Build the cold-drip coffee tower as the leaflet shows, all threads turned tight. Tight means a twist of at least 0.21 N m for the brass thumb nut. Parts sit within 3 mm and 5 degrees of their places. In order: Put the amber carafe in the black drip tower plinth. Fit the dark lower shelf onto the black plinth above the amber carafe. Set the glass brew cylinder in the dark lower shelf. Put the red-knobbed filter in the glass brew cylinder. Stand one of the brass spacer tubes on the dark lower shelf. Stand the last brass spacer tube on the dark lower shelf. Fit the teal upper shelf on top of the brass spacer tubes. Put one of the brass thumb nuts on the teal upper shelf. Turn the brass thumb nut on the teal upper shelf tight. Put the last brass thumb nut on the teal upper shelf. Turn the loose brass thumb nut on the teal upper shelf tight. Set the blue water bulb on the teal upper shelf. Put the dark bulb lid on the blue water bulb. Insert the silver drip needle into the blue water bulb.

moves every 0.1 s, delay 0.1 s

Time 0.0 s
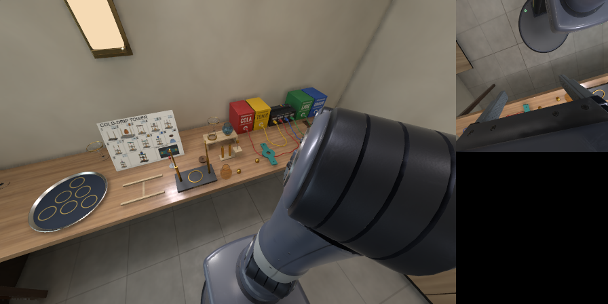C546 R568618334500600501405500469110e527526268

hold
B503501500
B512505501
B525510502
B537514503
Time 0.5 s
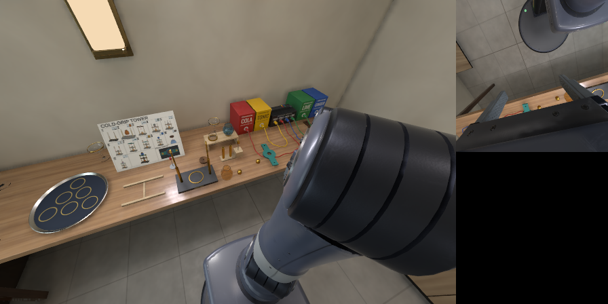C546 R567618335500600501405500469110e527526267

B547518504
B553521505
B557522506
B559523506
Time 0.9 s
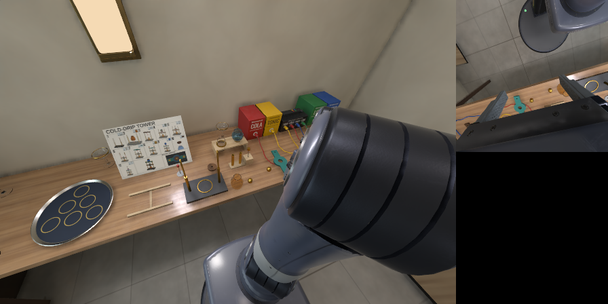C546 R567618334500600501405500469110e529526265

B557522505
B554521504
B547519504
B538515504
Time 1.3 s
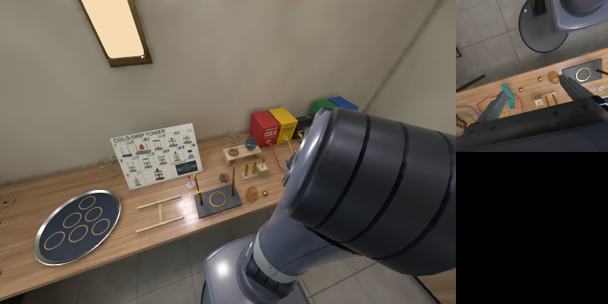C546 R568618334500600501405500469110e529526265

B527511503
B516506501
hold
hold
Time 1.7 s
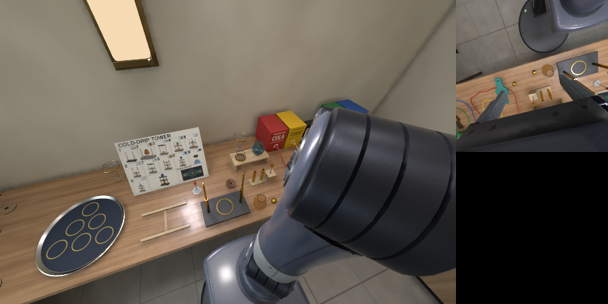C546 R568618334500600501405500469110e528526267

hold
hold
hold
R495510502500495500500
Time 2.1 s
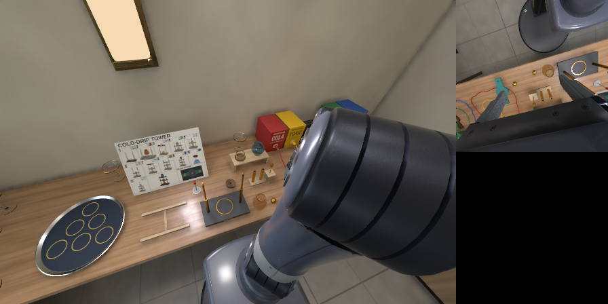C546 R568618334500600501405500469110e527526268

R491521504500490500497
R487530507500486500500
R485534508500483500495
R484537508500482500500
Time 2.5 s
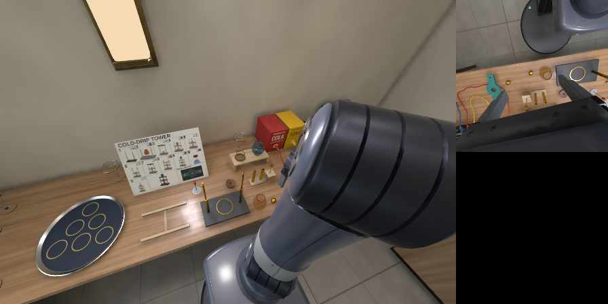C546 R563628337500600501411500455105e529526271

R484537508500482500500
R484536508500482500500
R483537508500482501496
R483537508500482501500
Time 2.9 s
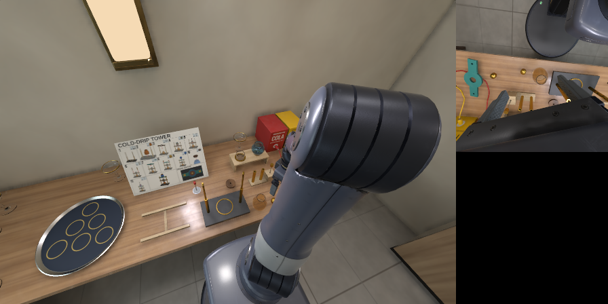C546 R556644340500600500427500432101e533527282

R484536508500482500500
R484535508500482500500
R484536507500482500496
R485535507501483500500
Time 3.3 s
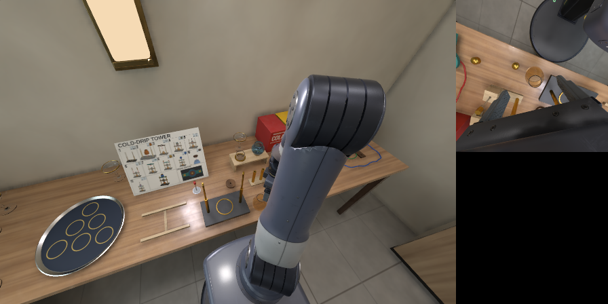C546 R549660344500600499448500415097e536531297

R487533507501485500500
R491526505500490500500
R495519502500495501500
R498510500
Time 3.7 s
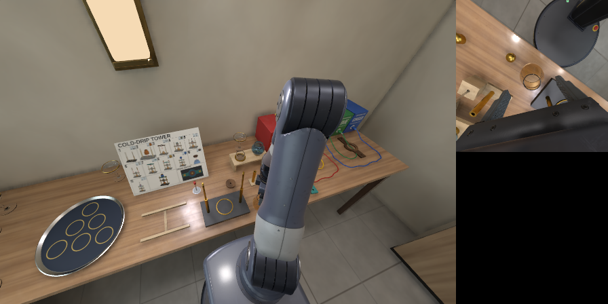C546 R544673347500600499465500406097e537537312

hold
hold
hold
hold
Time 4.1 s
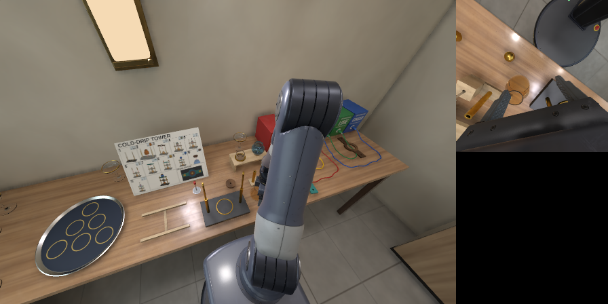C546 R544675347500600500466500406097e537538315

hold
hold
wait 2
R500498507500505499500
R499497515500510499500
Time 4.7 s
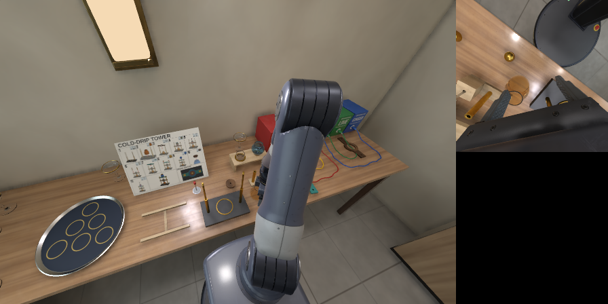C546 R544675347500600500465500406097e537538315

R497496520500514500500
R497496522500517500500
R497496523500518500500
R498498521500516500500
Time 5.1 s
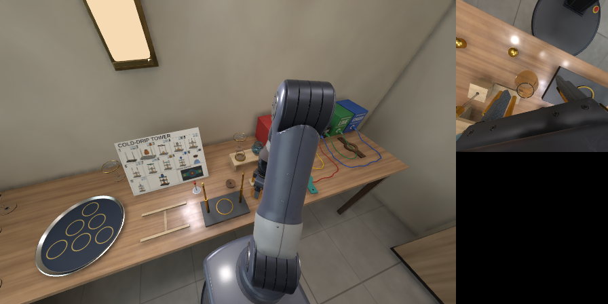C546 R543673356500600500445500417097e536540317

R499503515501511500500
R499507508501506500500
R500505503500503500500
R500502501
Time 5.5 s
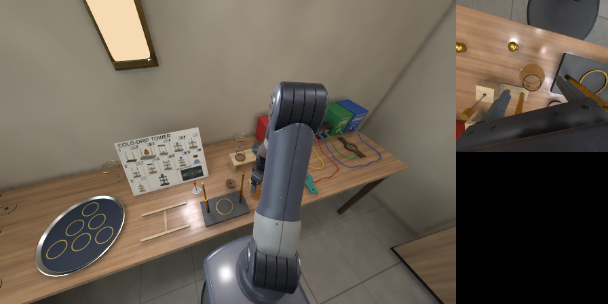C546 R542675362500600500433500426097e536542321

hold
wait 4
R501499499
hold
hold
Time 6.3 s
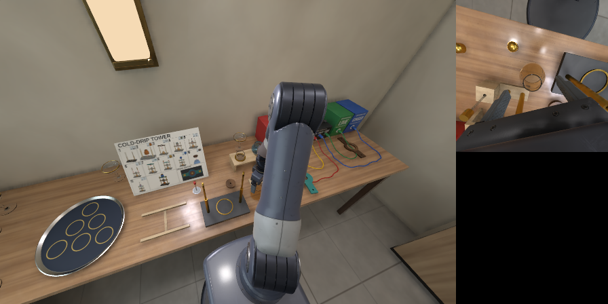C546 R542675362500600500433500426097e536542322

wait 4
R500508499
R499517499
R499524499
R500526500
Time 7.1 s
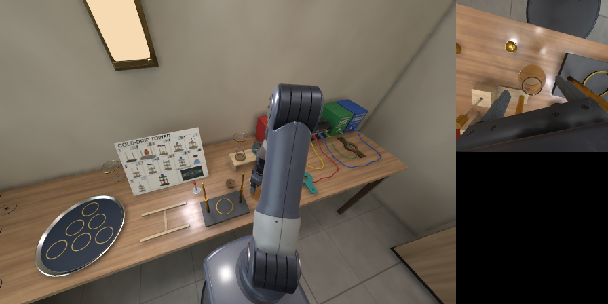C546 R542680361500600500433500426097e536545324

R500527500
R500525499500500500488
R500520499
R500513499
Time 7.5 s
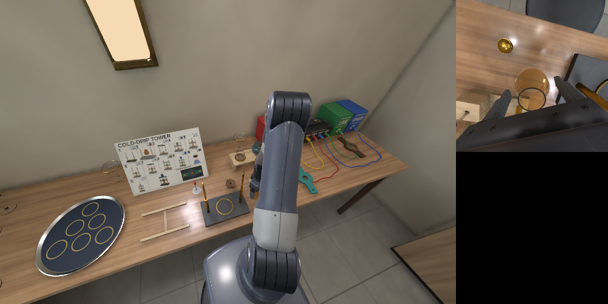C546 R542692361500600499433500426087e537552333

R500506500501500500500
hold
hold
R500499499500500500474
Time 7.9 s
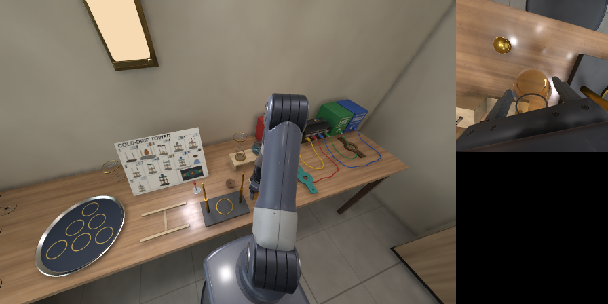C546 R542694362500600500433500426085e537555336

hold
hold
hold
hold
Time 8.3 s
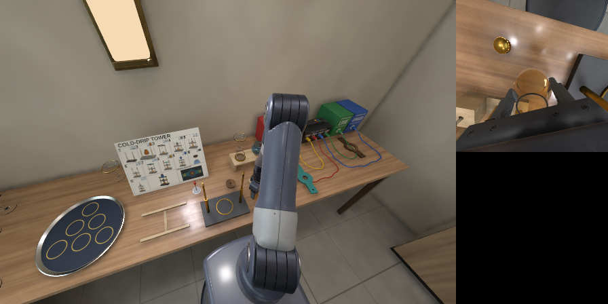C546 R542694361500600500433500426071e537555336

hold
R501485500
R501469500
R500456499
R500449499
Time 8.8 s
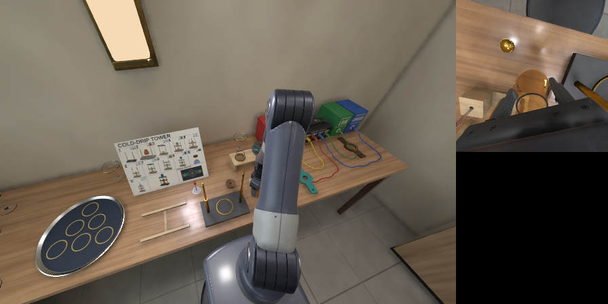C546 R542686362500600500433500426071e537550331

R500446500
R500447500
R500447500
R500446500
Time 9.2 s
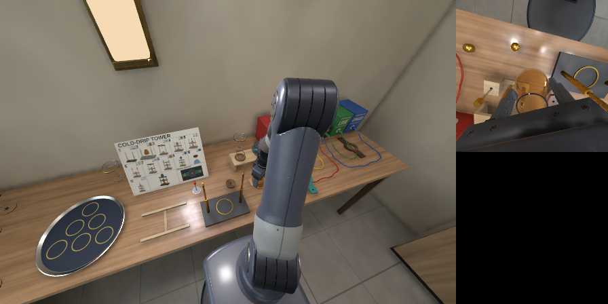C546 R542663362500600500433500426071e534537314

R501448500
R501448500
R499448500
R497448499
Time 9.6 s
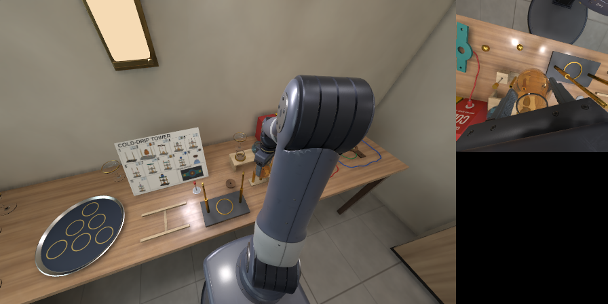C546 R542639361500600500433500426071e532530297

R488452495500499500500
R478458490500498500500
R467471484500497500500
R458483480500496500500
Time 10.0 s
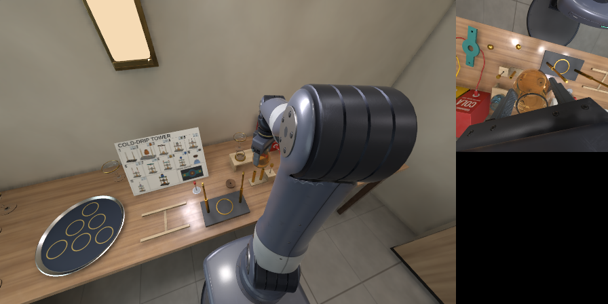C546 R535620358500600501434501425071e529527283

R454493478500496500500
R453499478500496500500
R453505478500496501500
R455510479500496501500
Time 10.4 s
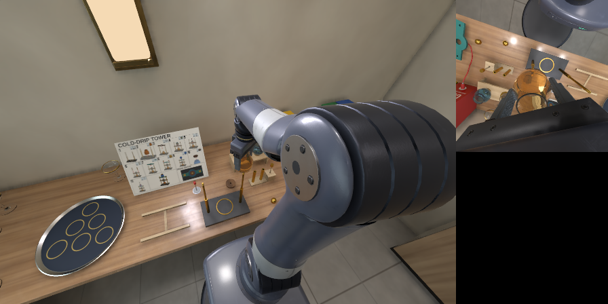C546 R515617349501600501439501421071e528526273

R463521482500497501500
R472531487500498501500
R484538492
R492543496500499500500
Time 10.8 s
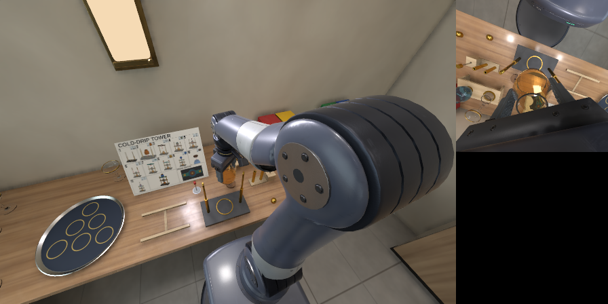C546 R500627343500600501442501418071e527526273

R498544498
R500544499
R501542500
R501543500
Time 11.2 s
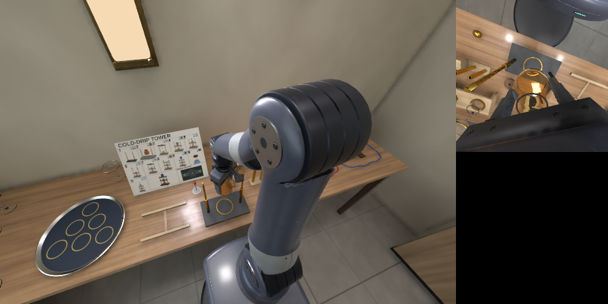C546 R498647342501600501443501418071e522527285

R501543499
R501543499
R500541499
R500539499
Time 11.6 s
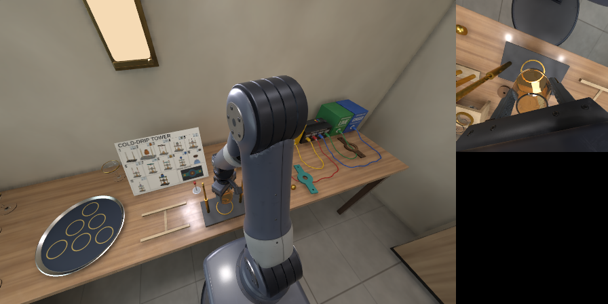C546 R499666342501600501443501418071e515533301

R501531500
R501521500
R501510499
hold
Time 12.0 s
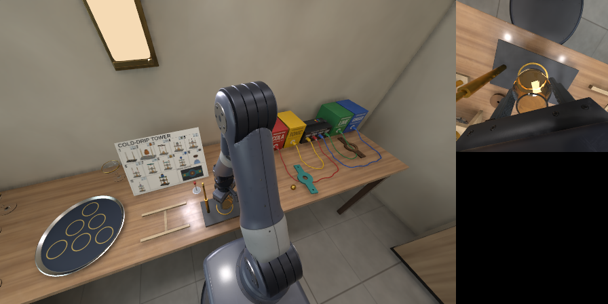C546 R499678342501600501443501418071e509540314

hold
hold
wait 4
R499506501500500501500
R498513502
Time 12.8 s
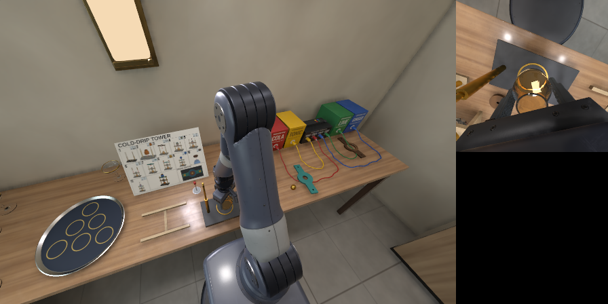C546 R499679342501600501443501418071e509540315

R498516502
R499515501
R500512500
R500508500
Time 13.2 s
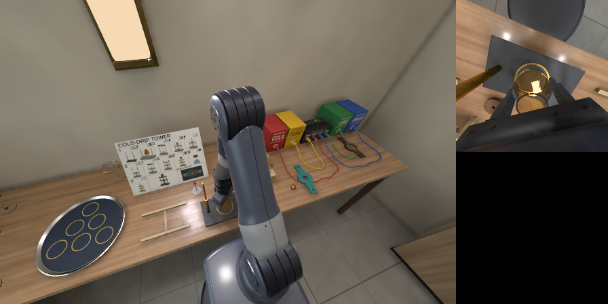C546 R498686343500600501443501418071e506545321

R501505499
R501505499
R501504499
R500503500
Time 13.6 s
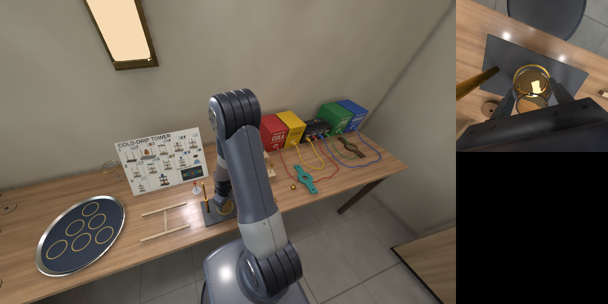C546 R498689343500600501443501418071e505547324

hold
hold
hold
R501500499499500500515
hold
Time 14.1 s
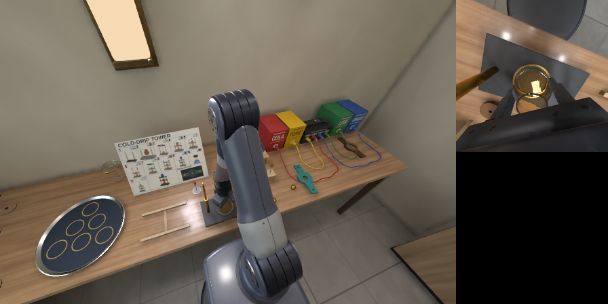C546 R498689343500600501443501418071e505548324

hold
hold
hold
hold
R501488500
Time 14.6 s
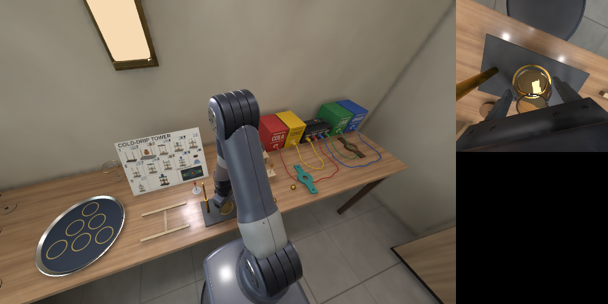C546 R498689343500600500443500418086e505548325

R501476500
R501467500
R500462499
R500455499
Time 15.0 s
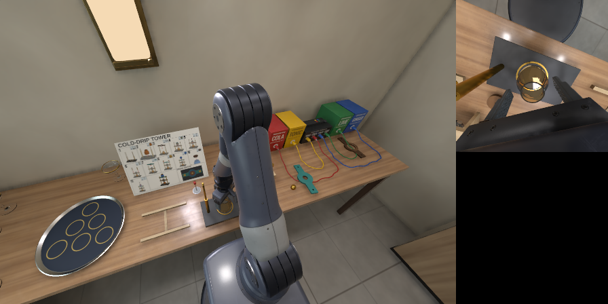C546 R498678343500600500443500418086e508542317

R501449501500500500503
R504447504500501500500
R509449508500503500505
R518459518500506500500
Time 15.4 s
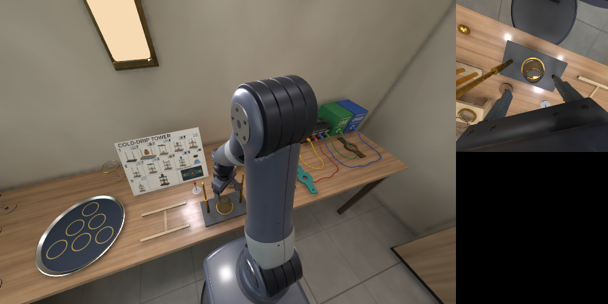C546 R499656344500600500442500419093e517531298

R527470528500509500506
R533486535500512500500
R536498538500513500503
R536507537500513499500
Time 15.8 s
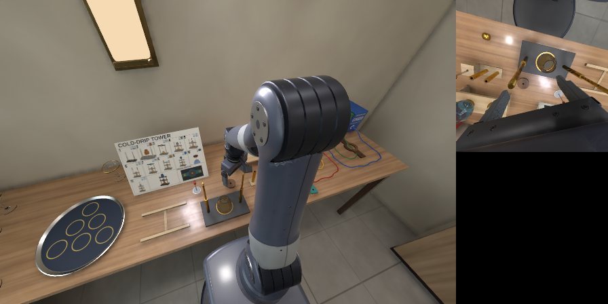C546 R511646356499600500431500428103e523529293

R533511534500512499500
R532514533500512500500
R530516531500511500500
R529517529501511499500
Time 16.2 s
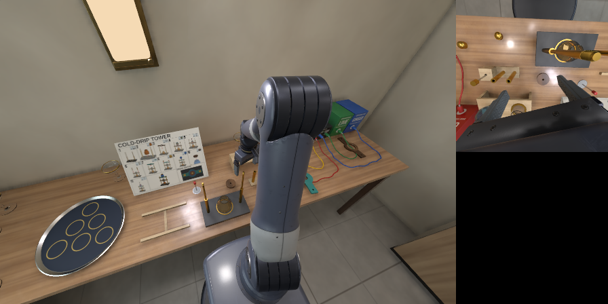C546 R525651370499600500419499442103e527534307

R528518529501511499500
R528518529500511500500
R528519529500511500500
R528519529501511499500
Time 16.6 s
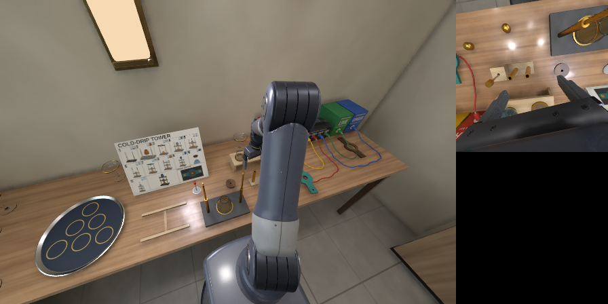C546 R538659383499600500410499456103e532541320

R528519528501511499500
R528518528500510500500
R527517527500510500500
R522514521501508500500
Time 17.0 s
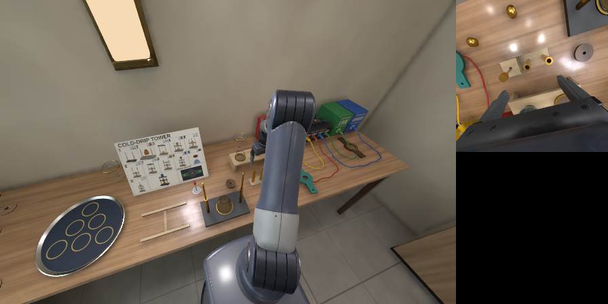C546 R550667396500600499404499471103e538551332

R514509514501506499500
R507504507
hold
hold
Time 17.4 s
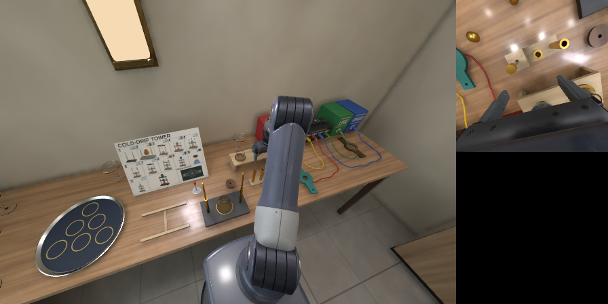C546 R556671401500600500402500478103e542558337

hold
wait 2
B500497500
B500491500
B500483500
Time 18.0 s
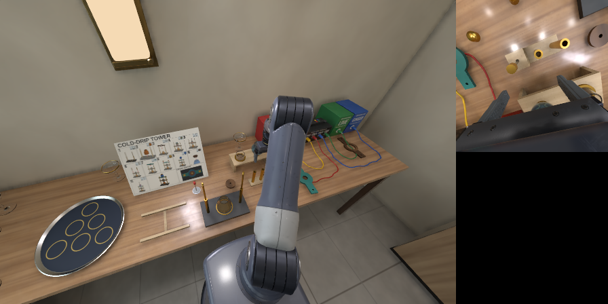C546 R556671401501600500402501478103e542558337

B500477500
B500471500
B499465500
B499459500
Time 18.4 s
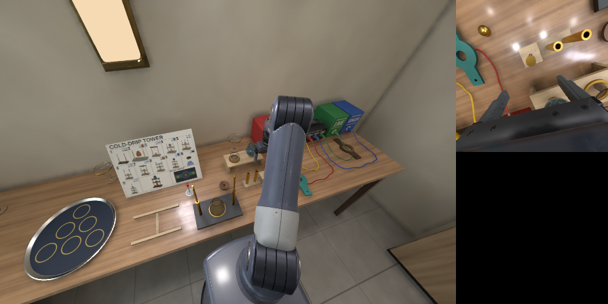C546 R556671401501600500402501478103e540558337

B500454500
B500449499
B500444499
B500439500
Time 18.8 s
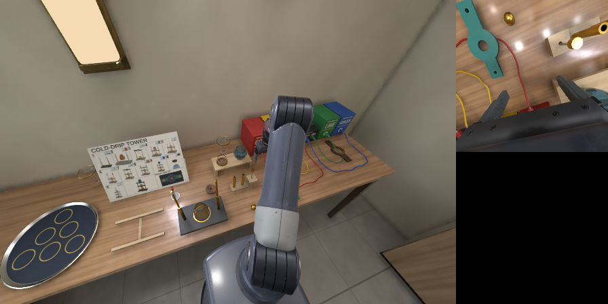C546 R556671401501600500402501478103e539558337

B500436500
B499433500
B499432499
B500429499
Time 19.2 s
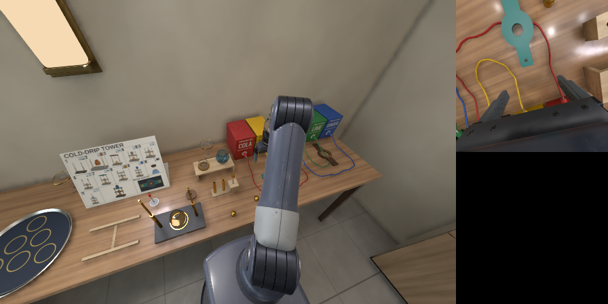C546 R556671401501600500402501478103e538558336

B500428500
B500426500
B499426500
B499428499
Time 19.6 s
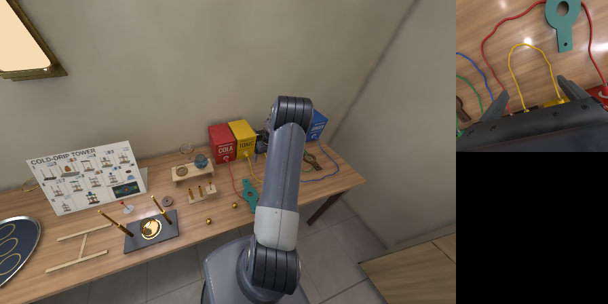C546 R555671401500600500402500478103e538558336

B500429499
R500499499 B500431500
B500433500
B500437500
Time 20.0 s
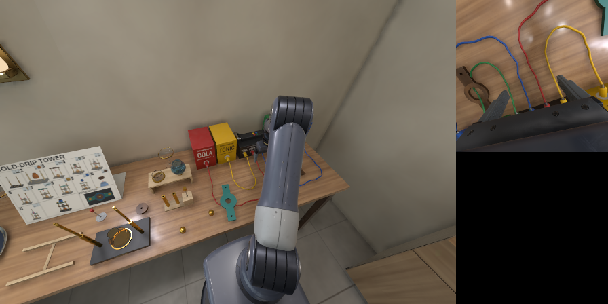C546 R555671401500600500402500478103e538558336

B500440500
B500444500
B499448499
B499452499
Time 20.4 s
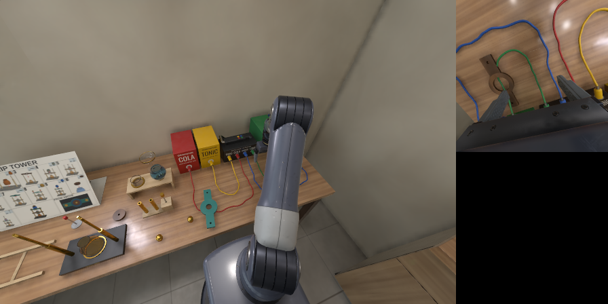C546 R555671401500600500402500478103e539558336

B500458500
B500464500
B500470500
B500476500
